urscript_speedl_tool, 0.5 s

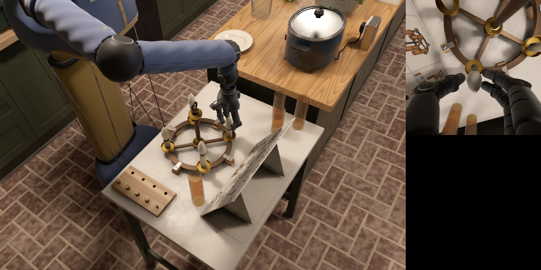R 35 1128 1007, 1 100 -1, -50 1 86, 35, tips 0 -29 177, 15 28 178, -15 28 178. Base. Camera 1255, -5 77 64, 100 7 0

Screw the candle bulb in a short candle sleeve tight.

speedl(in_tool([-0.003, 0.004, 0.002, 0.00, 0.00, -1.85]), a=5)
rq_move(196)
set_thumb([0.000, 0.000, 0.000])
set_index([0.000, 0.000, 0.000])
set_middle([0.000, 0.000, 0.000])
set_base([0.000, 0.000, 0.000])
